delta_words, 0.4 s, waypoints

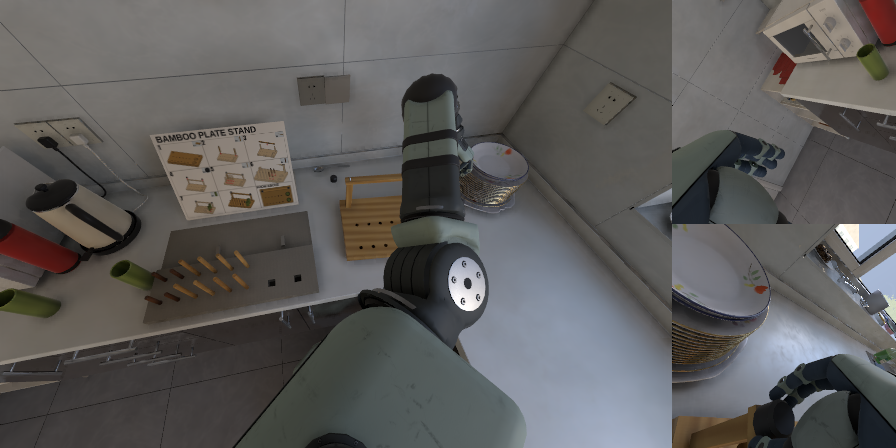R 386 518 556, -1 100 -1, 84 0 -55, 32, tips 12 17 104, 21 61 105, 5 62 105, -9 36 47. L -571 346 -171, -1 100 0, 99 1 -12, 81, tips 13 10 103, 18 -89 104, 3 -89 105, -11 -90 102. Base. Head -48 56. Camera 1501, 0 84 55, 100 0 0

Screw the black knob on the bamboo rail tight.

R left 1 up 1 ccw 47 open 9t500495500i500505500m500504500r500498507 L near 1 tipaway 0 B500500500 E501500
